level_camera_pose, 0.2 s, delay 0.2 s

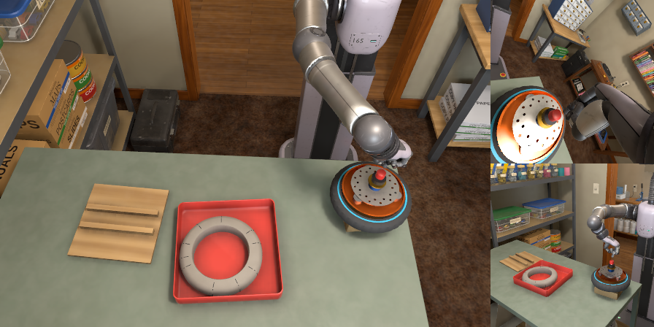R 327 768 543, 0 100 0, 93 0 37, 0, tips 18 37 68, 14 41 105, 5 37 62, -8 34 56. Base. Camera 984, 0 81 58, 100 0 0
R582692386500600500593500537000t500500500i500500500m500500500r500500500 B500500500

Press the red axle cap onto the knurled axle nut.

R582691386i500497500m500500501r500500501
